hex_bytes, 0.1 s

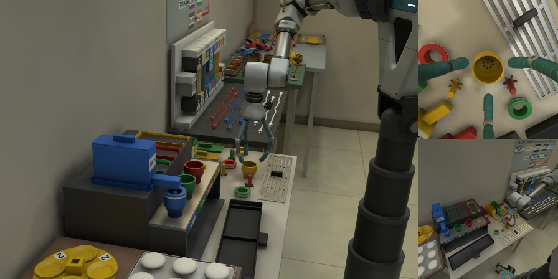R 163 664 1496, 0 100 0, 24 0 -97, 64, tips 0 -38 200, 33 20 199, -33 19 199. Base. Camera 742, 1 37 93, 100 -3 0

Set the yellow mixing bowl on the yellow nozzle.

801801834800800800A23800800800800800800800800800800800800
